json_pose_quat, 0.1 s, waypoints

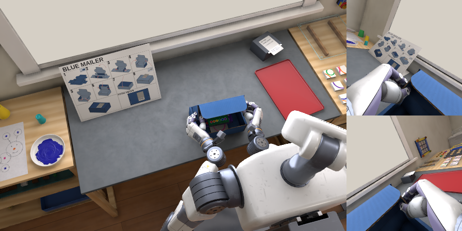R 472 -90 147, 86 35 -38, 44 -88 19, 0, tips 16 45 123, 18 62 127, 4 58 126, -12 50 121, -27 52 109. L 473 120 146, 85 -37 -38, -46 -87 -19, 0, tips 19 -43 123, 21 -59 128, 6 -56 128, -12 -48 120, -28 -49 109. Base. Camera -97 369 1349, 44 -11 -89, -24 -97 0
{"right": {"position": [0.472, -0.090, 0.147], "rotation": [0.049, -0.795, -0.243, -0.553], "gripper": 0.000, "thumb": [0.016, 0.045, 0.123], "index": [0.018, 0.062, 0.127], "middle": [0.004, 0.058, 0.126], "ring": [-0.012, 0.050, 0.121], "little": [-0.027, 0.052, 0.109]}, "left": {"position": [0.473, 0.120, 0.146], "rotation": [0.057, 0.791, -0.252, 0.555], "gripper": 0.000, "thumb": [0.019, -0.043, 0.123], "index": [0.021, -0.059, 0.128], "middle": [0.006, -0.056, 0.128], "ring": [-0.012, -0.048, 0.120], "little": [-0.028, -0.049, 0.109]}, "base": [0.000, 0.000, 0.000]}

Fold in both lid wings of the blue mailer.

{"right": {"position": [0.459, -0.090, 0.123], "rotation": [0.052, -0.752, -0.270, -0.599], "thumb": [0.012, 0.062, 0.115], "index": [0.020, 0.037, 0.117], "middle": [0.005, 0.046, 0.120], "ring": [-0.012, 0.049, 0.120], "little": [-0.027, 0.053, 0.109]}, "left": {"position": [0.459, 0.120, 0.120], "rotation": [0.060, 0.749, -0.280, 0.597], "gripper": 0.001, "thumb": [0.019, -0.067, 0.111], "index": [0.019, -0.035, 0.118], "middle": [0.005, -0.041, 0.121], "ring": [-0.012, -0.047, 0.120]}, "base": [0.000, 0.000, 0.001]}
